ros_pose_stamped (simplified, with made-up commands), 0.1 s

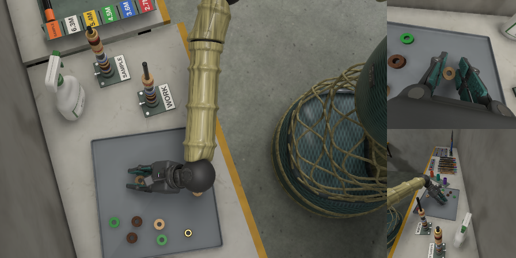R 778 279 38, 71 0 -71, 0 -100 -1, 29. Camera 642 452 1371, -1 -24 -97, -100 -8 2
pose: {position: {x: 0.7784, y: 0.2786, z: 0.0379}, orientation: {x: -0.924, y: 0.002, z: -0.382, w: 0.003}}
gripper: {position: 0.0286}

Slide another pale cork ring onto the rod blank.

pose: {position: {x: 0.7786, y: 0.2775, z: 0.0537}, orientation: {x: -0.924, y: 0.002, z: -0.382, w: 0.003}}
gripper: {position: 0.0000}
